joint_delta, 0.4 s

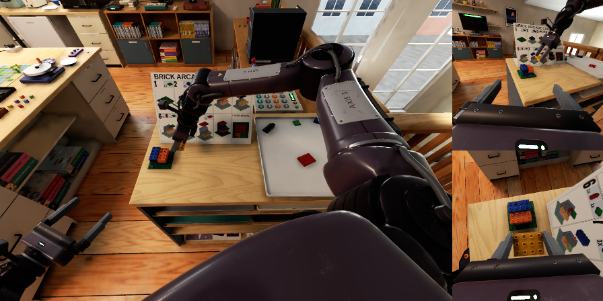R joints 97 38 -111 87 -44 9 -93, 608 -100 104, 27 40 -87, 83 -56 0, 63. L joints 72 87 -119 118 21 22 -118, 461 200 130, 60 -78 -19, -79 -61 0, 110. Torso joints 766. Base. Head -31 51. Camera 121 -37 611, 54 -32 -78, -51 -86 0

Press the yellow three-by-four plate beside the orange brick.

R466380508393514514492490 L500501500502499499499500 B500500500 E500500
